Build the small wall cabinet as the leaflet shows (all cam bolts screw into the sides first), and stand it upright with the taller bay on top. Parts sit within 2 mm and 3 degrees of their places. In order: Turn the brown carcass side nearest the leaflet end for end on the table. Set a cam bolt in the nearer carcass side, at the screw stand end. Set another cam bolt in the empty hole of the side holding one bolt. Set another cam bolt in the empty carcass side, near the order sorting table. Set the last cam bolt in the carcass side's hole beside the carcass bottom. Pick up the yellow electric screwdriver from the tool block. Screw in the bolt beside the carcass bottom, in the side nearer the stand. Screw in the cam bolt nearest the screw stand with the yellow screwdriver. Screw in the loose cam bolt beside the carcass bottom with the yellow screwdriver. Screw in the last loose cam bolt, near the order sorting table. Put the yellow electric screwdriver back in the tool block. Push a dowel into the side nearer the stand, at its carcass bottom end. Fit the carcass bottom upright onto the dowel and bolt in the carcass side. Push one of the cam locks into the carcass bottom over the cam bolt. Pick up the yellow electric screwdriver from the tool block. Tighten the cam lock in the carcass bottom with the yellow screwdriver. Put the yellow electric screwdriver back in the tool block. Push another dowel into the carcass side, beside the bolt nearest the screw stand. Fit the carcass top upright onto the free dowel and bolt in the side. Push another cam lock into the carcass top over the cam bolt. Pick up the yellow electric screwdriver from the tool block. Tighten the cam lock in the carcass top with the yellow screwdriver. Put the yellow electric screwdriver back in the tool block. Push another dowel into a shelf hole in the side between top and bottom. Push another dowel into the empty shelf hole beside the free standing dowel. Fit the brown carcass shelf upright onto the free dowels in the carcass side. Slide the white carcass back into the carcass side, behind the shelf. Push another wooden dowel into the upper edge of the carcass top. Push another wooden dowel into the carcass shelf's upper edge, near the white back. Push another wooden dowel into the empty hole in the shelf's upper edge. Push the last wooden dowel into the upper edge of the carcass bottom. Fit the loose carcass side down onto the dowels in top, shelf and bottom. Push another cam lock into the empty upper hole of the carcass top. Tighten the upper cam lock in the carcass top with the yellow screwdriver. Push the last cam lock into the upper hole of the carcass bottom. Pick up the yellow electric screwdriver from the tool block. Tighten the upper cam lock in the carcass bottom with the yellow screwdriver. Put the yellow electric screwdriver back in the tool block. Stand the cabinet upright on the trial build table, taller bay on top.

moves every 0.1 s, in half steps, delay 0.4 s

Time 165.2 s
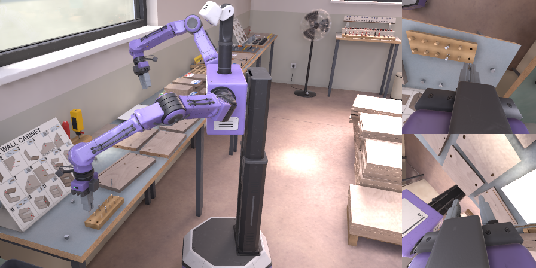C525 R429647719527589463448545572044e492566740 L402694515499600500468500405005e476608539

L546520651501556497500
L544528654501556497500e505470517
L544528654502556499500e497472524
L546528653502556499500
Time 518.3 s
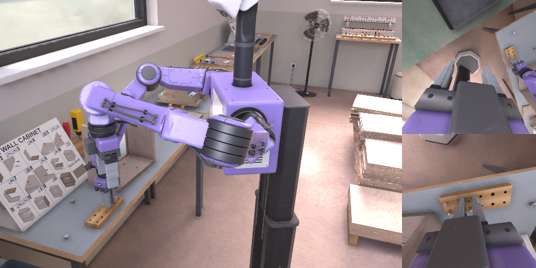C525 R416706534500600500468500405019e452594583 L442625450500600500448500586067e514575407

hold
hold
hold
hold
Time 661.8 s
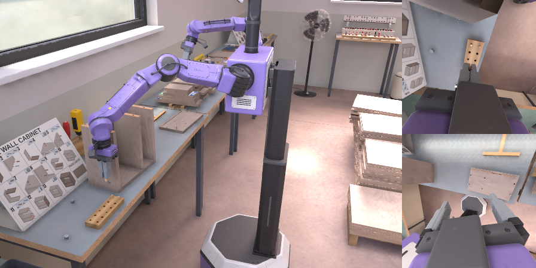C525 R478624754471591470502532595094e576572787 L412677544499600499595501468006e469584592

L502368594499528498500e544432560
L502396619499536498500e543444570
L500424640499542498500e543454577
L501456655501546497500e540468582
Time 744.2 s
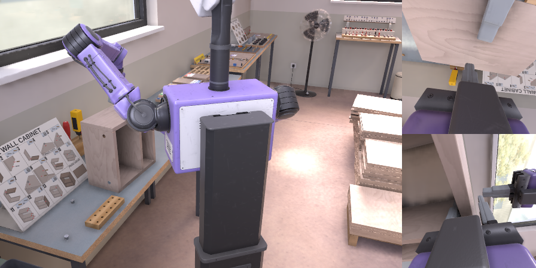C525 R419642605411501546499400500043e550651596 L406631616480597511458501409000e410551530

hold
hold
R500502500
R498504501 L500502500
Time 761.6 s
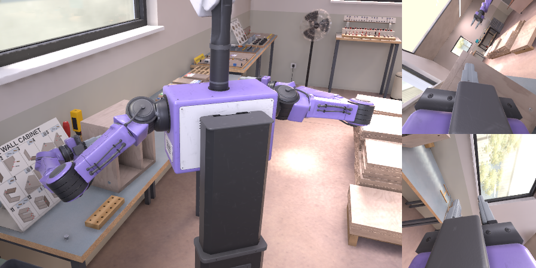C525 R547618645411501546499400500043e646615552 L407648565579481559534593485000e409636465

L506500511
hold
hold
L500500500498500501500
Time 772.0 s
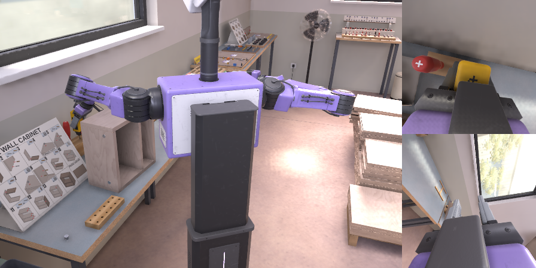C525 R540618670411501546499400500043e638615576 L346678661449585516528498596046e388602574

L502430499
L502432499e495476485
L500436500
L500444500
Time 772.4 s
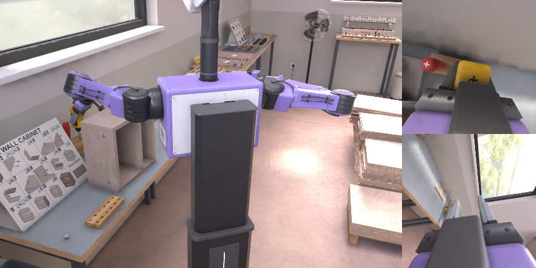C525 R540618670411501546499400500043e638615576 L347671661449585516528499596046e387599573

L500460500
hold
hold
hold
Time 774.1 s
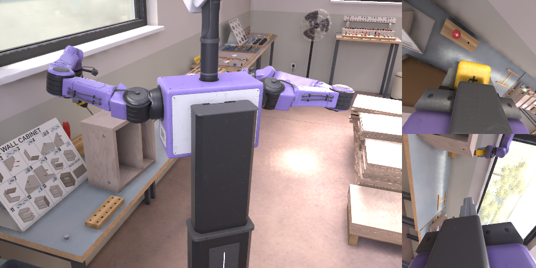C525 R523619649405524518471412462000e638611581 L359637646493597525493475596046e380590553

R357508434543454476500 L513446368510456426500
R355510441540454479500 L504470360502454426500
R355512445538456482500 L497492356496454426500
R356514449535458485500e331440595 L489512352487454426500e544576394
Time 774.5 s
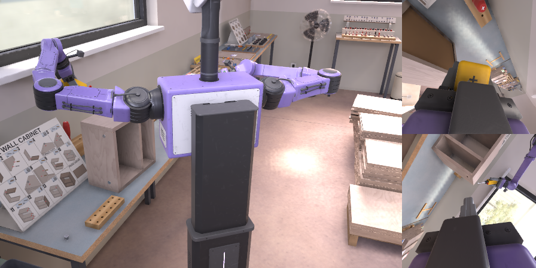C525 R501620635409542498471434431000e632601603 L367620629528587541459472587046e377594533

R355516451534458487500e325460576 L487530351483456428500e552570400
R355516453532458490500 L484544350480458429500e558558406
R355516453533458492500 L484552350476460430500
R355518453532460494500 L483554348476464432500
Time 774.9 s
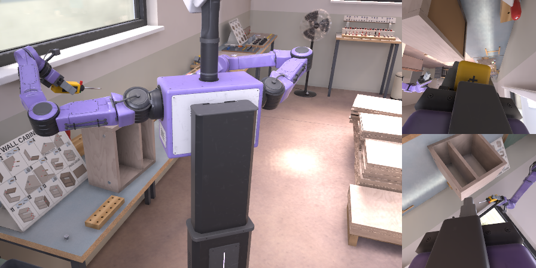C525 R476622624418556486486457411000e609585626 L367615605549569553429495571046e380608512

R357522451530460495500 L485554347478466436500
R358524448530460495500 L487552347479470440500
R364524447528460495500 L493548345479472441500
R381522449525464499500 L504548346479474440500
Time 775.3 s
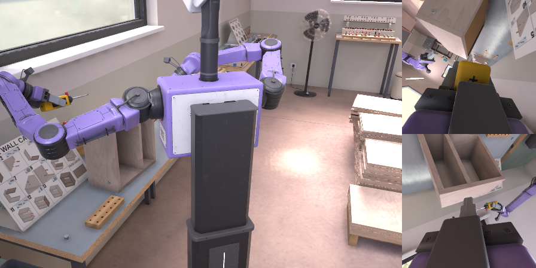C525 R451626615427565478508476403000e577578637 L364623579560553560420535549046e390619495

R404522455521470500500 L520550351478478436500e556468445
R438522469515480500500 L553556374474488431500e547440450
R465524484508488500500 L588560405471500427500e530414461
R486528496 L617560446468512426500e510396478
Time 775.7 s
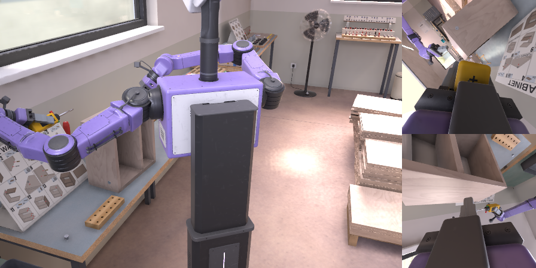C525 R426630606436572473532492405000e547580636 L362633553564537567432567528046e401623483

R497532503e491514499 L629554478470520432500e489398499
R502532506e498514501 L616542495476522443500e483426505
R501526504e501510502 L592526500482518457500e486460509
R501522502500500500500e499510503 L556514499490512474500
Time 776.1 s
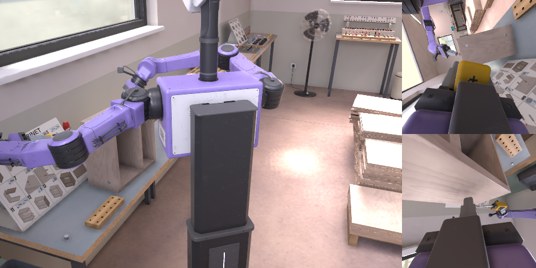C525 R415634599440575471543500410000e531584630 L371643532572519567464592512046e410615474

Re498506501 L525506500494506487500
hold
hold
hold
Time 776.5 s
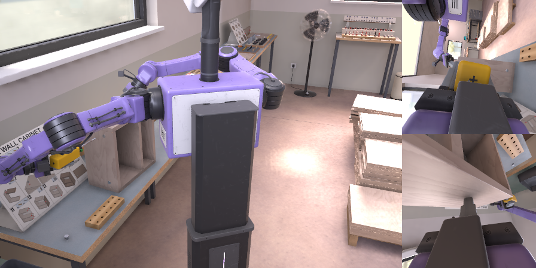C525 R415637600439574471544501410000e530586630 L390650531583502556496600501046e409601474

hold
hold
L497500505
L495502506
hold
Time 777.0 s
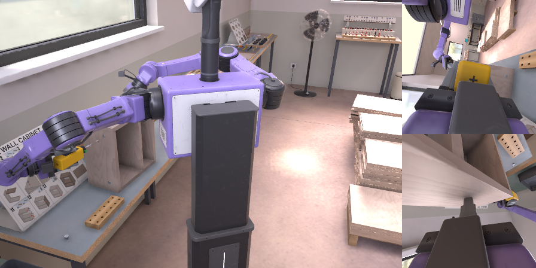C525 R415637600438573471544501410000e530586631 L392651531584501555499600500046e408601474

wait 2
L505496515
L511496528499498498500
L513494534
L510496531
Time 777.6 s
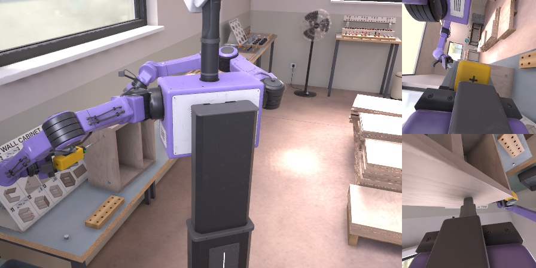C525 R415637600438573471544501410000e530586631 L392651531584501555499600500046e408601475

L507498523
L504498518
L502500512
hold
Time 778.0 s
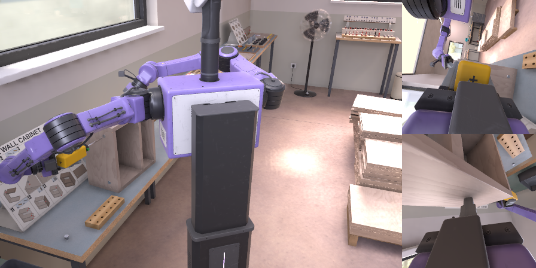C525 R415637600438573471544501410000e530586631 L394650535583500555500600499046e409602474

hold
hold
L500500506
L501500510
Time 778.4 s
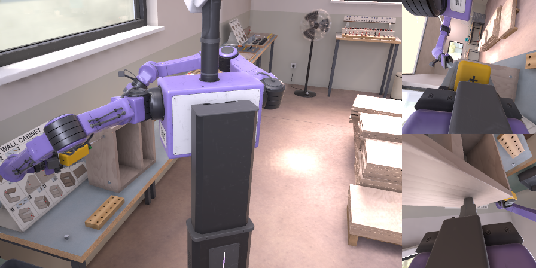C525 R415637600438573471544501410000e530586631 L395650537583500555500600500046e409602474

L502500512
hold
L504498513
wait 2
L504500513
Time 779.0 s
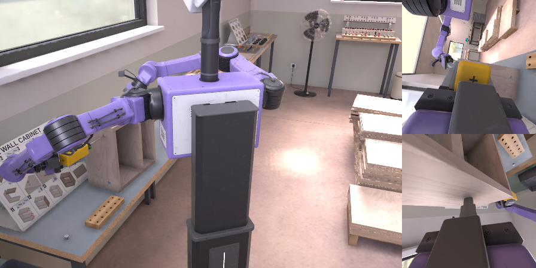C525 R415637600439573471544501410000e530586631 L395650537583500555500600500046e409603474

L505500515
hold
hold
hold
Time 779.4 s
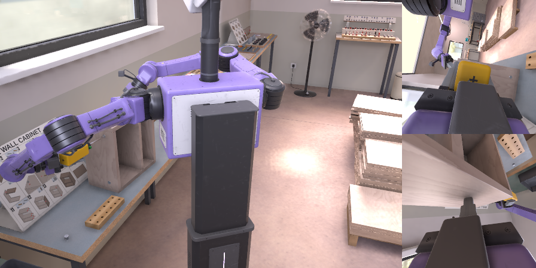C525 R415637600439574471544501410000e531586631 L395650537583500555500600499046e409602474

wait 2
L497500497501500504500
L490500480
L483500466501500504500
L481500460501500502500
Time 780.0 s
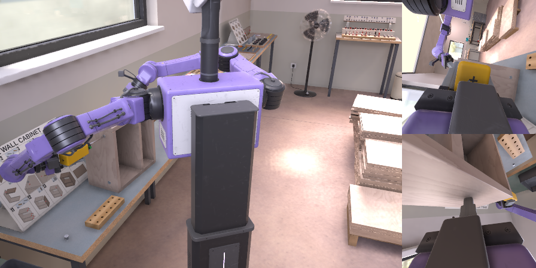C525 R415637600439574472544501410000e531586631 L395650538583499556501600499046e409603474

L484500469
hold
hold
hold
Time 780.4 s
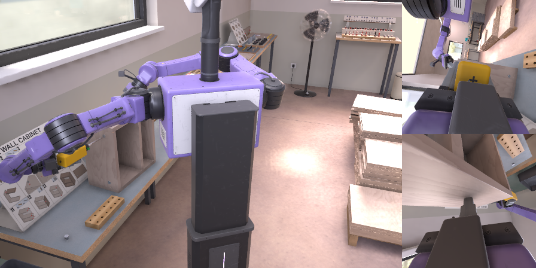C525 R415637600438573471544501410000e530586631 L393650534583501556499600500046e409602474

R501500502501500497500 L499464504501502502500e503466501
R503478501 L500426508e510446499
R514462506500500500500 L509384520504506505500e527436492
R532450515 L520364529506512511500e536448487
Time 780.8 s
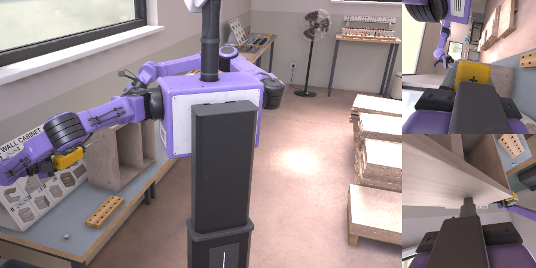C525 R415637600438573471544501410000e530586631 L392650531583501556499600500046e409601474

R565460528 L530354543509518516500e531458490
R594472544 L536358556511524522500e520468496
R617486559 L541368571512530526500e501490502
R630492568 L545380584513534529500
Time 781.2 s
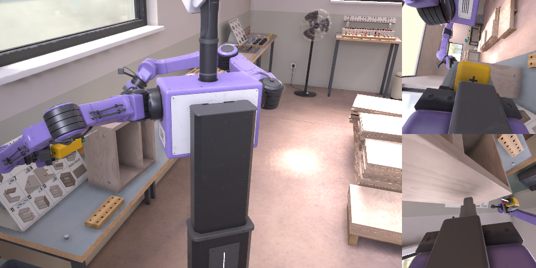C525 R415634600439574471544501410000e531584630 L392637533584502554496600501046e411594473

R639494569 L549394596515540535500
R643494568 L550408606519544540500
R645492568 L549426617521548546500e399506578
R646494569 L545440624521552548500e381514609
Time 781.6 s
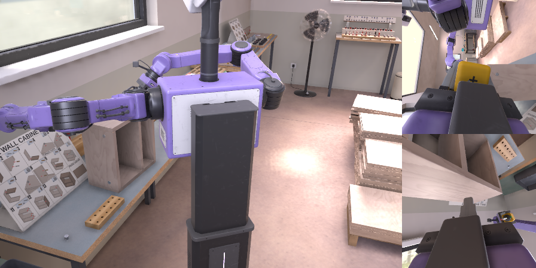C525 R434629610438573471543501410000e551581637 L399611545591514538481598510046e414588473

R644494570 L537458631522556550500e370530646
R641496569 L527472632524558551500e369564684
R636494566 L513486628526556548500e392570708
R629494562 L503494623523552547500e428556716
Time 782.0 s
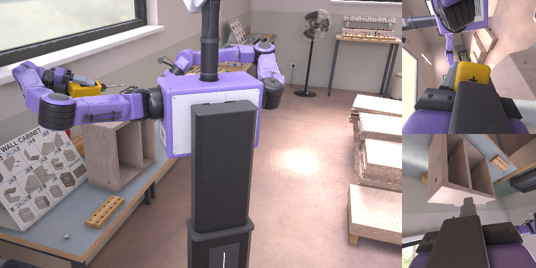C525 R456627620438573471543502410000e571583640 L406598561593534517463589525046e403589480

R605496549 L498498601518542538500
R573498533e543508476 L499498571513528527500e488480602
R548500520e531508480 L495498544510518518500e498460547
R536498514 L490500528507514515500e505448523
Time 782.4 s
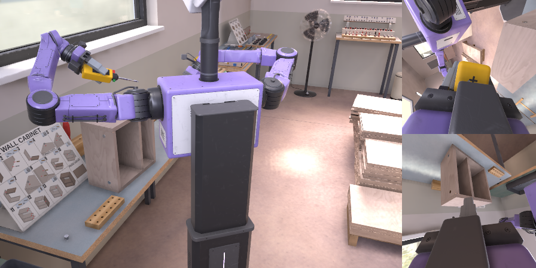C525 R480626632438573471543501410000e595587635 L410593583579560492451571552046e381597509

R531498511 L487502525506512513500e507452515
R530496514500500500500 L488502529506512513500e507456517
R533498517 L491500530506512513500e508458518
R535498516 L493500530506514513500e509462522
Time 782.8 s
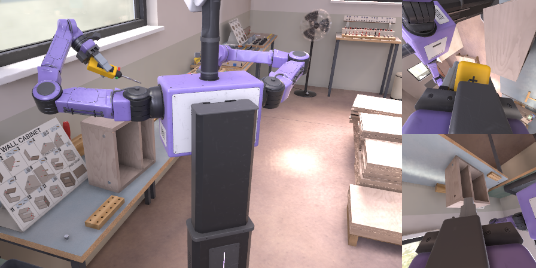C525 R493626638438573471544501410000e606589630 L410593595566573484451558565046e376597531

R536498516 L493500530504514513500e512456524
R562496529 L476504551510526524500e523432541
R597494547 L457506583516540539500e544398566
R629494564 L434510609522552550500e564380583
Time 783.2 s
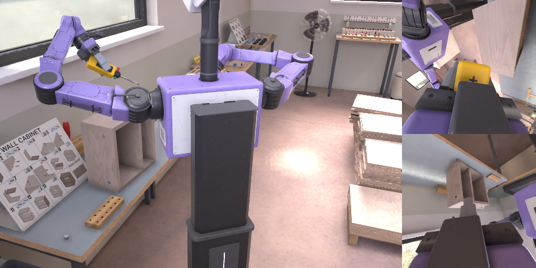C525 R498625641438573471544501410000e610590627 L408594600559579482452552571046e377589535

R644496570 L420512620524558555500e572396588
R641494569 L406520620524558557500e563434585
R631492562 L392530616525560559500
R606492550 L377546610524558555500
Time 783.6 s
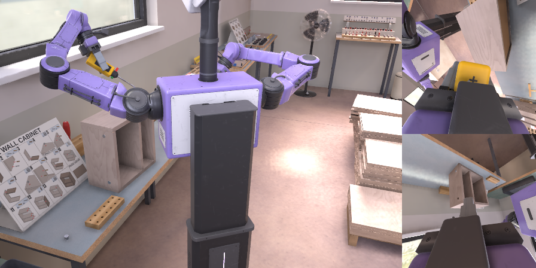C525 R513624648438573471543501410000e618593620 L401595613538590478461537584046e384572546

R581496537 L372560607523558554500
R550498524 L377574602522554550500
R525500513 L385586595521550546500
R509500503 L396602583519544540500
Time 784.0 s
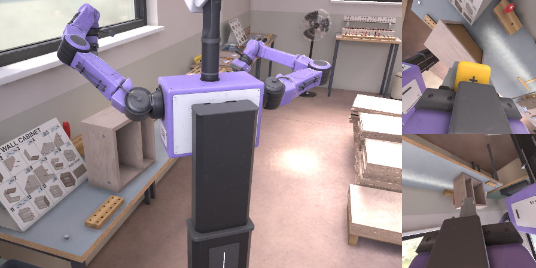C525 R534623659438573471543501410000e624595614 L386599631503598483481517597046e392564557

L405614572518540536500
L419628561514534531500
L430638551512528526500
L448642542510522520500
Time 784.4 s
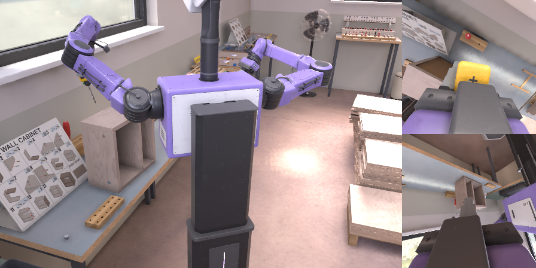C525 R543623663438573471544501410000e626596612 L365612648471596498509504599046e393569566

L463638530509516514500
L481620519505510509500
L490596509504506505500
L499562503
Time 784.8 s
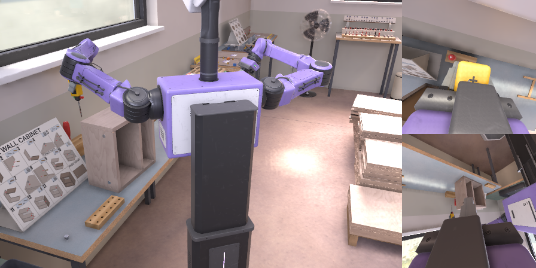C525 R542623663438573471544501410000e626596612 L351634659455589512528501596046e389581569

hold
hold
hold
hold
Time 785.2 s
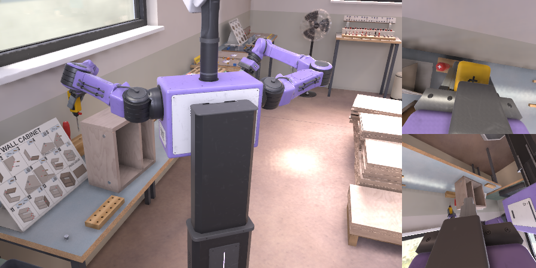C525 R542623663438573471544501410000e626596612 L346655662451585518534500594046e387591571

hold
hold
L501498497
R501498497
L503496497
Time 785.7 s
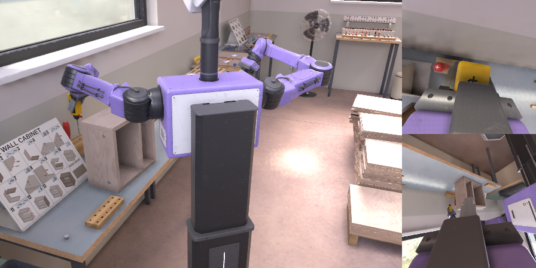C525 R542623663438573471544501410000e626596612 L347657662451585518534499594046e387592571

hold
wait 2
L501512497
L503524495
L503528495
